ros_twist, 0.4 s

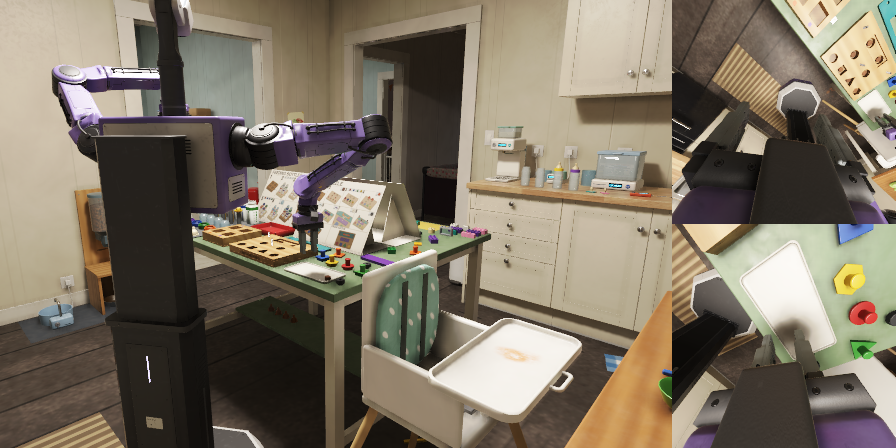R 333 -288 94, 1 1 -100, 63 -78 0, 30. L 474 252 461, 0 0 -100, 0 -100 0, 94. Base. Camera -1031 -642 504, 96 18 -22, 18 -98 0

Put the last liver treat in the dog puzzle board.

right_twist: {linear: {x: -0.083, y: -0.124, z: -0.027}, angular: {x: 0.00, y: 0.00, z: 0.00}}
right_gripper: {position: 0.030}
left_twist: {linear: {x: 0.000, y: 0.000, z: 0.000}, angular: {x: 0.00, y: 0.00, z: 0.00}}
left_gripper: {position: 0.094}
cmd_vel: {linear: {x: 0.000, y: 0.000}, angular: {z: 0.000}}
